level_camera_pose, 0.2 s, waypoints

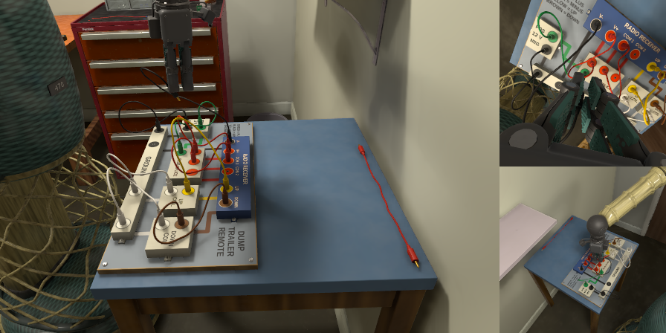R -157 291 729, -5 100 -1, 28 0 -96, 10. Camera 493, -2 58 82, 100 3 0
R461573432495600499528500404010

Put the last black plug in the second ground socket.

R451580438472596492529500404000
